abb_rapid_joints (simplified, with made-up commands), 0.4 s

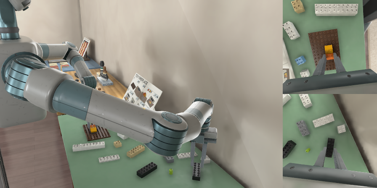R joints 66 47 -76 83 -105 84 -12, 657 -372 52, 0 0 -100, 72 -70 0, 29. L joints 83 48 -118 133 62 -70 -8, 401 226 36, 0 0 -100, -99 16 0, 30. Torso joints 724. Base. Camera 19 -996 675, 47 81 -34, 86 -50 0
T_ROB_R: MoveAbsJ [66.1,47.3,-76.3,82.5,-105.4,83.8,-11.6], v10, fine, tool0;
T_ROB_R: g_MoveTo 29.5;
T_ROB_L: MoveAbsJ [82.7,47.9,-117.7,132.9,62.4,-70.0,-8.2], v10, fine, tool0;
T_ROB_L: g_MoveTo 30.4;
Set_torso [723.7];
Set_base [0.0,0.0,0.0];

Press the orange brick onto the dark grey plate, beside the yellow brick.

T_ROB_R: MoveAbsJ [66.1,47.2,-76.3,82.4,-105.3,83.8,-11.7], v10, fine, tool0;
T_ROB_L: MoveAbsJ [81.5,47.8,-118.0,132.0,61.1,-69.4,-8.3], v20, fine, tool0;
T_ROB_L: g_MoveTo 0.0;
